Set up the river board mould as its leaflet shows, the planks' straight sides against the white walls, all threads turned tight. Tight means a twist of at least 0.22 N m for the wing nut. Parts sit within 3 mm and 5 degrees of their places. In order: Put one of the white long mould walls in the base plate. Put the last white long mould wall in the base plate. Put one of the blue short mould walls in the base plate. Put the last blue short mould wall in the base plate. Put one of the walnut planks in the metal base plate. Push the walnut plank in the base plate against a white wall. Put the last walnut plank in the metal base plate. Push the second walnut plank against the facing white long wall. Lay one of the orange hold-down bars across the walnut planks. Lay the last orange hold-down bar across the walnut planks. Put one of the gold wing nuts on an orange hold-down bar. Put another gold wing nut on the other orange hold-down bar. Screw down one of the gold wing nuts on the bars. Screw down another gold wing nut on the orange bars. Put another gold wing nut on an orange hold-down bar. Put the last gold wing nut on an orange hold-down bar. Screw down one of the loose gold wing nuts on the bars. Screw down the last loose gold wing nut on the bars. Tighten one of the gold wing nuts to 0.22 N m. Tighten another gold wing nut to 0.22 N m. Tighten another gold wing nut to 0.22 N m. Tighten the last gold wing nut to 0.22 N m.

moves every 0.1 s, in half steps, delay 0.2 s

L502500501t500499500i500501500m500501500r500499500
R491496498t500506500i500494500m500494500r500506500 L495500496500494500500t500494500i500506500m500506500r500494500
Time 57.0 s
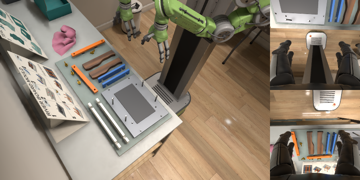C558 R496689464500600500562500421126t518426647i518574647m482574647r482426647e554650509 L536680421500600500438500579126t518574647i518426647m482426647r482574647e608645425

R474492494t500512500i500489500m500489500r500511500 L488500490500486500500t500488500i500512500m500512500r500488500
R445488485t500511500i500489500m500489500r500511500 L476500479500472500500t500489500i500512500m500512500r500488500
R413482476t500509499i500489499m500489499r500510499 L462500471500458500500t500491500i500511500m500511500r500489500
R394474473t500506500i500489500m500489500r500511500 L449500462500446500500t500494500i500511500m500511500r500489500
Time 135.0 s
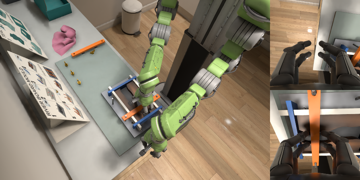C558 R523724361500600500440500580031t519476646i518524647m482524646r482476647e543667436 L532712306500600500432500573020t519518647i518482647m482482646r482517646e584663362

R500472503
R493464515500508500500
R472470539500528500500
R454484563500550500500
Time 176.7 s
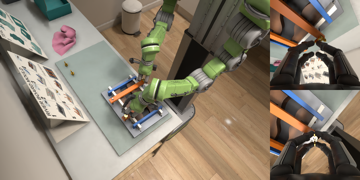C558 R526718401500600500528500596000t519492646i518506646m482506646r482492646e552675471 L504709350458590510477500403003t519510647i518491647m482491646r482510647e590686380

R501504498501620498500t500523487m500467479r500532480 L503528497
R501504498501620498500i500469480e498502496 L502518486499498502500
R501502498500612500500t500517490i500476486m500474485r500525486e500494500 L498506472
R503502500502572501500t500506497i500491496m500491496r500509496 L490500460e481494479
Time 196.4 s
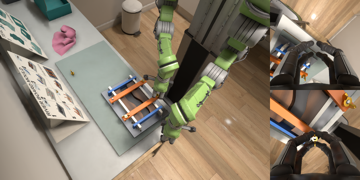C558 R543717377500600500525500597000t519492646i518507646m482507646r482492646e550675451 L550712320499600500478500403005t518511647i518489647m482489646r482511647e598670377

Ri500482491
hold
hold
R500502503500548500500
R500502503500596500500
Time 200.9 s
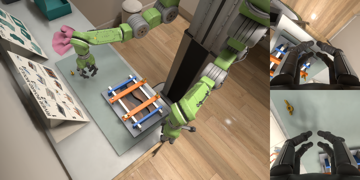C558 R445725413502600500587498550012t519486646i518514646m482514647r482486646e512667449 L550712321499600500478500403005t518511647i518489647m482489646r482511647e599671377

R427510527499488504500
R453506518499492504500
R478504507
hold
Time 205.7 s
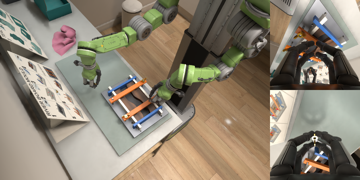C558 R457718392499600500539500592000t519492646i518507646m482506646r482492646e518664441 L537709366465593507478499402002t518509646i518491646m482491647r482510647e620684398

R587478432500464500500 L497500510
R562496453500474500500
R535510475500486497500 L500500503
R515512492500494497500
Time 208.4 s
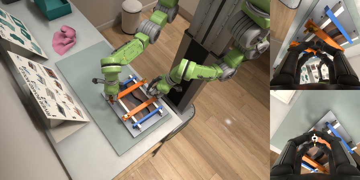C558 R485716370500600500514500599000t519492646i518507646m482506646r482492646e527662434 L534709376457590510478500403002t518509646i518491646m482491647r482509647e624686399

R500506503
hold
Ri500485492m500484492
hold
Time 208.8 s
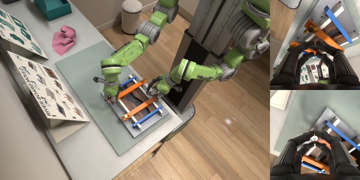C558 R485717370500600500528500596000t519492646i518507646m482506646r482492646e527664434 L534709376457590510478500403002t518509646i518491646m482491647r482509647e624686399

hold
R502500501500548500500t500517490i500476486m500476486r500526485 L503508500
R502500501500596500500t500522487i500470481m500470480r500532479 L503520500
R502500501500618500500m500469480 L503526500
R502500501500620500500t500522487i500470481 L503524503
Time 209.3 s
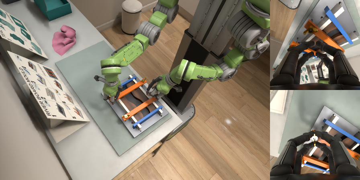C558 R485718370500600500548500588000t519492645i518506646m482506646r482492646e527665434 L534711376457590510478500403002t518509646i518491646m482491647r482509647e625686399

R502500501500622500500 L503514515
R502500501500612500500t500517491i500476487m500476486r500525486 L504504529
R502498501500572500500t500506497i500491496m500491496r500509496 L513500543
R502498501500528500500t500499500i500501500m500501500r500499500 L525500548500500500500
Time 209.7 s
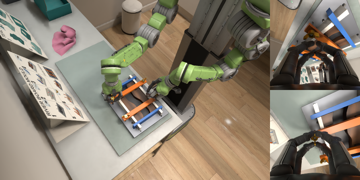C558 R485718370500600500595500531000t519493645i518506646m482506646r482493645e527669433 L535715376457590510478500403002t518509646i518491646m482491647r482509647e627687400

Rt500499500i500501500m500501500r500499500 L540500537
R502496501t500499500i500502500m500501500r500498500 L549500513
Rt500499500i500502500m500501500r500498500 L547500485
R502494501t500499499 L537502460e501500533
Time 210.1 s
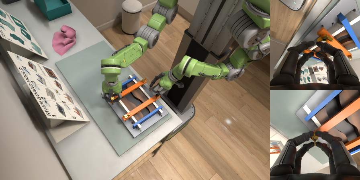C558 R485717370500600500600500499002t519490646i518508646m482509646r482491646e527670433 L540715385457590509478500403004t518511647i518491646m482491647r482509647e635686400

R502484501t500499499m500501499 L514502446e471510522
R502472501t500501501m500501500r500501501 L494502442t501502501e452514504
R506464500489500501500t500503500i500494498m500494498r500505498 L473500448t501503502
R513468498477500502500t500509497i500486494m500485494r500514494 L460500461t501504502
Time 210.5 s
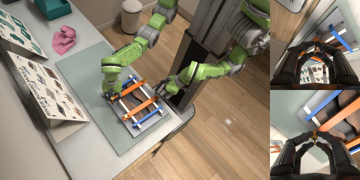C558 R485715370500600500600500499005t519489645i518510646m482510646r482489646e526670433 L546715377457590510478500403000t518507645i518491646m482491647r482509647e636686406

R524480497460500500500t500500501i500500501m500500501r500500501 L452498491t500501500
R531492495448500500500t500502499i500498499m500497499r500504499 L453496521
R529504496450500500500t500498501i500505502m500504501r500498501 L469498545i500501500
R524510497460500500500m500503501r500498501 L490500558
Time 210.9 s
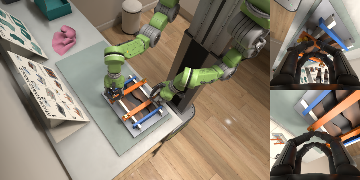C558 R488710368499598479600501499000t519491646i518506645m482506646r482492646e529673439 L538715371458590510478500403003t519510647i518491646m482491647r482509647e626688402

R513522498477500499500t500499501 L509502560
R504528498490500499500 L523504556i500493503
R499518486 L540502537i500494503
R492506475 L552500513i500498501
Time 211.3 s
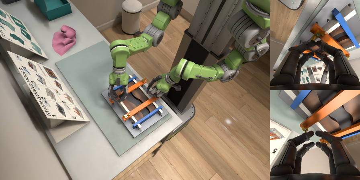C558 R492713367499590457600500499003t519490646i518509646m482509647r482491647e536683450 L536715382457590509478500403001t519510647i518493646m482491647r482509647e628689399

R475498474 L551500486
R457498482 L540502463t500497499i500501499
R444500495 L517502446
R439502506t500496502 L492502441t501502501
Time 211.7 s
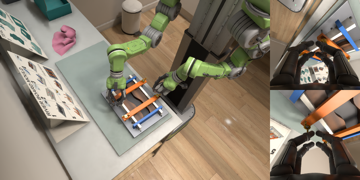C558 R488715362500590457600500499000t519494645i518510646m482509647r482490647e534683448 L545715383457590510477500403002t518508646i518490647m482491647r482509647e638686403

R451502527t500495502 L472500447
R468502544 L457500461t500504502
R498500551t500499500 L452500491
R525500551t500501500i500495499 L453498521
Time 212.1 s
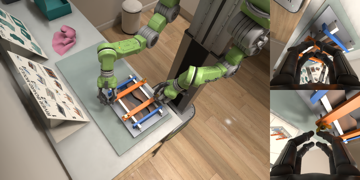C558 R478715364500590456600500499006t518490647i518513647m482509647r482490647e528681445 L543715372457590511478501403004t519509646i518489647m482491647r482509647e631687405

R547502537i500493498 L469496545i500502500
R560504519i500497500 L487498558
R561502494i500502501 L508500562i500496502
R553500474i500503501 L524502558t500499499i500493503
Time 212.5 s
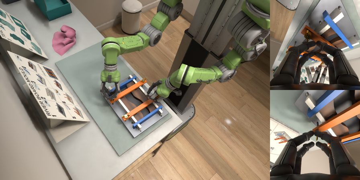C558 R483715372499590456600501499000t518490647i518505645m482509647r482490647e533684452 L535715375457590510478500403000t518510647i518496645m482491647r482509647e625689399

R531500458i500504501 L543502536i500494502
R507500448t500501499 L553500511i500498501
R478498455 L550502485
R455498472 L535502462i500501500
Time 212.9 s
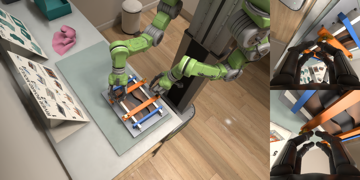C558 R491715367499590457600500499002t519490647i518508646m482509647r482490647e537685452 L540715385457590509478499403005t518511647i518490647m482491647r482509647e634688400

R443500493t499497501 L514502446i500501499
R441502508t499495502 L494502442t501502501
R450502528 L472500447t501503502
R468500544t500497501 L459498462
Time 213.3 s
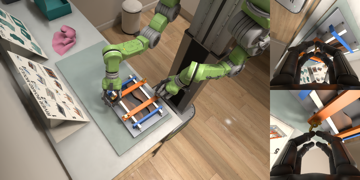C558 R483715361499590457600500499000t518493645i518509646m482509647r482490647e531682445 L546715377457590510478500403000t518507645i518490647m482491647r482509647e636686406

R498500551t501500500e517502533 L452498491t500501501e470508480
R527500549i500495499 L453498518e473506469
R547502537t500501500i500494498 L469498542i500502500e493506481
R560504519i500499500 L489500559e513504490
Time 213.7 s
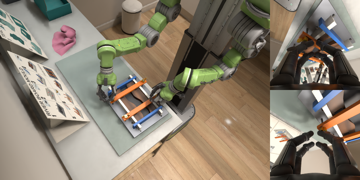C558 R478715368499590456600500499009t518489647i518514648m482509647r482490647e529682448 L539716370457590510478500403004t519510647i518490647m482491647r482509647e627688402

R561502494i500503501 L508502565t500500499i500496502e535496499
R555500476i500504502 L524502558i500493503
R534500458 L543500536i500494502
R507500448i500502501 L552500513i500498501
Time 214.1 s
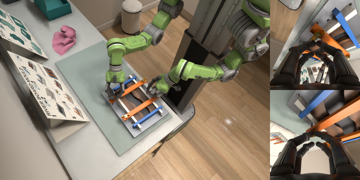C558 R489715371499590456600501499001t518490647i518507646m482509647r482490647e536685453 L536716382458590509478500403001t519510647i518493646m482491647r482509647e628689399

R478498455t500502499 L550502485
R455496472 L538502461t500497500i500501500
R441500492 L516502448
R439502506 L494502442
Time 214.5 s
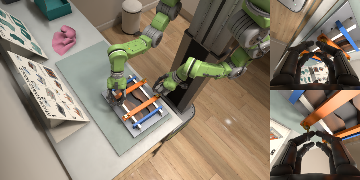C558 R489715362499590457600500499000t519494645i518509647m482509647r482490647e534683448 L545715383457590510478500403002t518508646i518490647m482491647r482509647e638686403

R451504527t500495502 L472500447t500504502
R469502545 L460500461
R498498551t500499500 L460498485t500502500
R521500549t500501500i500496498 L468498504i500503499
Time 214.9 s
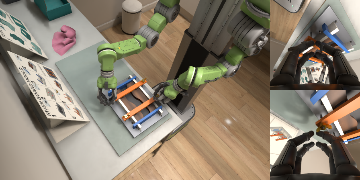C558 R478715364500590457600500499006t519490647i518512648m482509647r482490647e528681445 L543716371457590510478501403004t518509647i518489648m482491647r482509647e631687405

R521502537t500501500i500494498 L482498511i500502499
Ri500499499 L492498509
hold
Ri500502501 Li500497501
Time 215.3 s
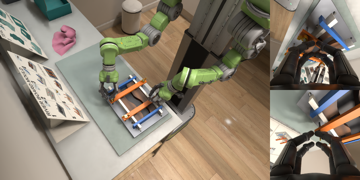C558 R480715372499590456600501499000t519490647i518507645m482509647r482490647e532683451 L537716371457590510478500403000t518510647i518493646m482491647r482509647e626689401

R501498498i500502501 Li500496501
Li500495501
R516498500i500503501 L502494504503494497500t500504500i500491501m500496500r500504500
R540498502i500503502 L505480507504488493500i500490502
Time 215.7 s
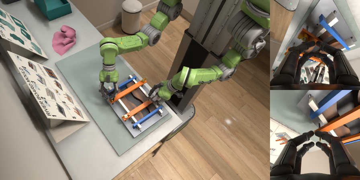C558 R480715372499590457600500499001t519490647i518507646m482509647r482490647e532683451 L537716371457590510477500403000t518510647i518493646m482491647r482509647e625689401

R556500496i500505502 L511476512506476484500t500503500i500489502
R560500485 L518486516509460474500
R544498467i500505502 L520494520510448467500i500501500
R519500453i500501500 L522498521510438461500
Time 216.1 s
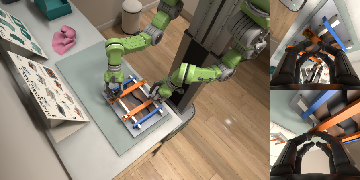C558 R488715372499590457600501499002t519490647i518508646m482509647r482490647e536685453 L538713373464593508490505401013t518513647i518484647m482487647r482513647e624688399

R489500451i500499500 L520500520507436461500
R465500465 L518500518501440464500i500502500
R447498481t499499500 L515500516498450472500
R442498498t499496501 L511498512498466480500
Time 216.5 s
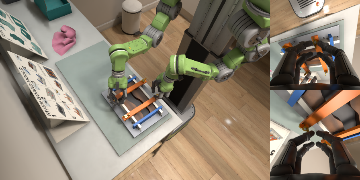C558 R490716363499590457600500499001t519493646i518511647m482509647r482490647e535684449 L543712376487599503535507407012t518513647i518486647m482487647r482513647e619684395

R445500519 L508498509499480489500
R459500539t500496502
R484498549t500499501i500499499
R513500553i500496498 L503500503500500500500
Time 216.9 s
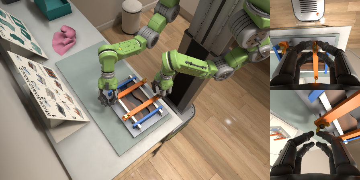C558 R479716363500590457600500499005t518491646i518512648m482509647r482490647e529682445 L546712378500600500556500417011t518513647i518486647m482487647r482513647e616678394

R536502544
R554504526i500496499
R556504506i500501501
R548502493i500503502
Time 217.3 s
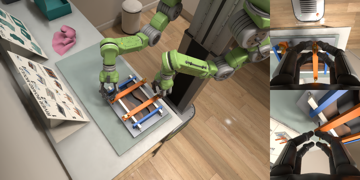C558 R481715372499590456600501499000t518490647i518506645m482509647r482490647e532684451 L546713378500600500556500417011t518513647i518486647m482487647r482513647e616678394

R532496490502496501500t500497500i500509502m500504500r500496500 L501498498
R514488493503488505500
R503484497505478510500t500498499i500505500
R497482497507468514500i500502500
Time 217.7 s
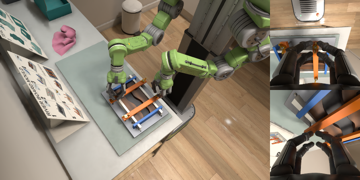C558 R489715371499590457600502501006t518487647i518510646m482511647r482489647e537685454 L546712378500600500556500417011t518513647i518486647m482487647r482513647e616678394

R496486499510458516500
R494490498512448520500 L502500501
R494496498515438523500
R494498498516432524500
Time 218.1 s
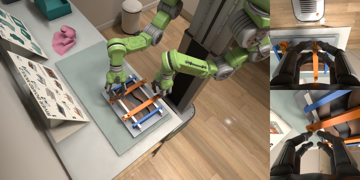C558 R489713371500593462596511526010t518487646i518513647m482513647r482487647e535682451 L546712378500600500556500417011t518513647i518486647m482487647r482513647e616678394

R493498496516428524500
R491498498516428521500
R491498498516428519500
R493498496514426517500
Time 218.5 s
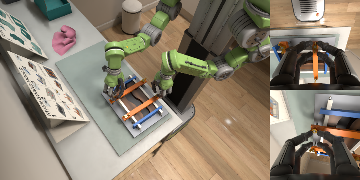C558 R487712370500596473569520570010t518487646i518513647m482513647r482487647e532678445 L546712378500600500556500417011t518513647i518486647m482487647r482513647e616678394

R494498498515426516500
R493498499515424513500
R491498498515424510500
R493498496516424509500
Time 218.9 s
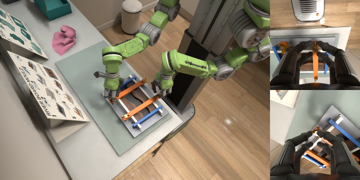C558 R485712370500599484521516597010t518487646i518513647m482513647r482486647e529672440 L546712378500600500556500417011t518513647i518486647m482487647r482513647e616678394

R493498496515430507500
R493498499512438505500
R494498500509450502500
R497498500507464501500
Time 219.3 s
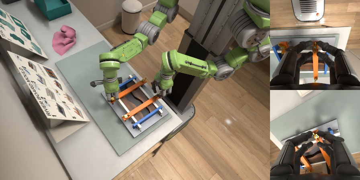C558 R483713369500600495469504595010t518487646i518513647m482513647r482486647e527665435 L546713378500600500556500417011t518513647i518486647m482487647r482513647e616678394

R500498500504480501500
R502498501502492501500
hold
hold
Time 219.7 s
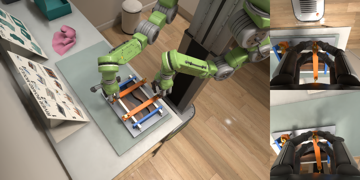C558 R482713369500600500448500585010t518487646i518513647m482513647r482486647e525662432 L546712378500600500556500417011t518513647i518486647m482487647r482513647e616678394

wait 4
R503500503500496500500 L498500499500504500500
R503500503500490500500 L495502496500508500500
R505500504500484500500 L491508495500512500500e490500497
R506500505500480500500 L491516495500512500500e491502498
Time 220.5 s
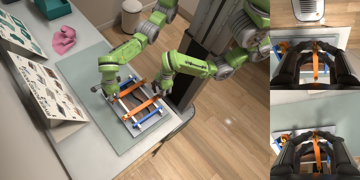C558 R482712369500600500447500585010t518487646i518513647m482513647r482486647e525662432 L546713378500600500555500417011t518513647i518486647m482487647r482513647e616678394

R508502506500478500500 L494522498e498506499
R509504505500478500500 L500524500t500497500i500503500m500503500r500497500e503510500
R507506504500482500500 L502514501t500495500i500506500m500505500r500495500e504506501
R506510505500484500500 Lt500495500m500505500r500495500e503502500
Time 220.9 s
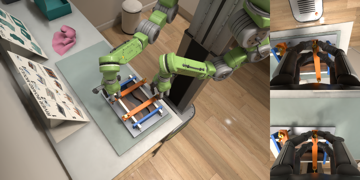C558 R483713370500600500436500577010t518487646i518513647m482513647r482486647e526662433 L544716377500600500549500413011t518513647i518486647m482487647r482513647e614678394

R505518504 L502500501t500495500i500506500m500505500r500495500
R503524503t500502500i500497500m500497500r500503500 Lt500495500i500503500m500506500r500495500e502496501
R502518501t500504500i500495500m500495500r500505500 Lt500495497i500509496m500508496r500492496
Rt500504500m500495500r500505500 Lt500486492i500522488m500521488r500480488
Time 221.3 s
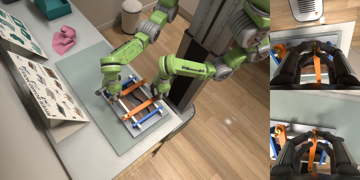C558 R484715370500600500428500569010t518487646i518513647m482513647r482486647e527663434 L544718377500600500549500413002t518509647i518491647m482491647r482509647e615679394

Rt500504500i500495500m500495500r500506500 Lt500478486i500533478m500532478r500469479
Rt500504500i500495500m500495500r500503500 Lt500477486i500534477m500533478r500467478
Rt500504500i500500499m500498499r500501499 Li500533478m500532479r500468479
Rt500504498i500492496m500492496r500509496 Lt500478487
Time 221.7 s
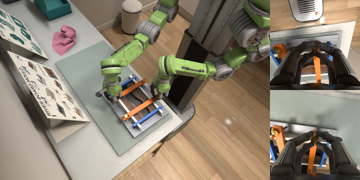C558 R485718370500600500428500569003t518490646i518509647m482509647r482490647e527664434 L544718377500600500549500413000t518507646i518493646m482493646r482507646e615678394

Rt500513493i500479488m500479488r500523488
Rt500521487i500468480m500468480r500533480 Lr500469480
Rt500522486i500466478m500466478r500535477
Rm500467478
Rt500521487i500467479r500534478
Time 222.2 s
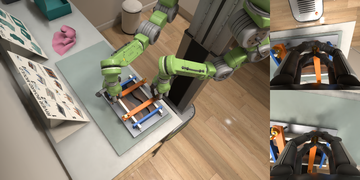C558 R485718370500600500428500569000t518493645i518507646m482506646r482493646e527664434 L544718377500600500549500413000t518507646i518493646m482493646r482507646e615679394

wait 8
R502496501500522500500 L502498501500522500500
R502496501500544500500 L502498501500544500500
R502496501500554500500 L502498501499554502500
R502496501500554500500 L502498501499554502500
R502496501500554500500 L502498501500554500500
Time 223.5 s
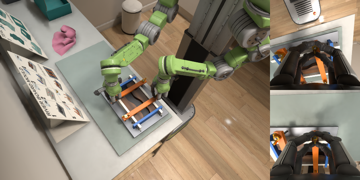C558 R485718370500600500443500582000t518493645i518507646m482507646r482493646e527664434 L544718377500600500531500405000t518506646i518493646m482493646r482507646e615678394

R502496501499554502500 L502498501500552500500
R502496501499554502500 L502498501500552500500
R502494501500554500500 L502498501500554500500
R502494501500554500500 L502498501499554502500
